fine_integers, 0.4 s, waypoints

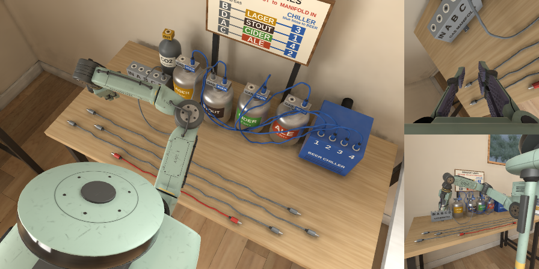R 610 433 968, 38 14 -91, -59 -73 -36, 28. Base. Camera 65 -249 1950, 47 23 -85, 46 -89 1
61034,43318,96754,-26500,9945,-4600,2837,0,0,0

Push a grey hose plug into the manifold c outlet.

58430,53605,92258,-24983,15813,-1721,2839,1,-22,-1
